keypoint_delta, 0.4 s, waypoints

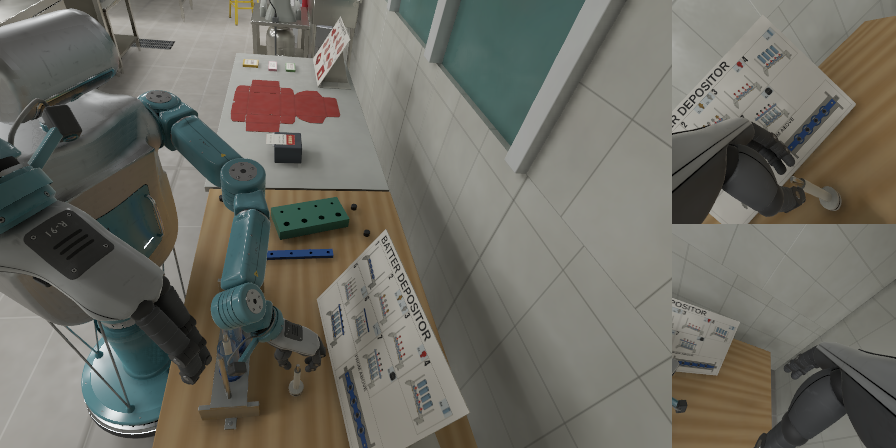R -141 314 168, 0 100 0, 91 0 -41, 96, tips 15 -12 123, 21 106 124, 4 106 125. L 1 725 337, 0 100 0, -99 0 -11, 27, tips 15 -26 125, 24 -68 125, 7 -68 125. Base. Camera 856, 8 69 72, 99 -11 0

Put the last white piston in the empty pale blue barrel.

R500500500499499499499500499 L499537500511500502489500499t500494500i500505500m500505500 B500500500
